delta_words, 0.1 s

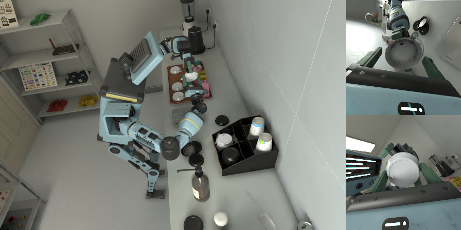R -14 825 1164, -14 -51 85, 82 43 39, 87. L -14 819 1175, 12 50 -86, -7 87 49, 110. Base. Camera 1165, -10 69 72, 99 15 0

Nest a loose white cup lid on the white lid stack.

R down 2 near 2 close 1 L up 2 away 3
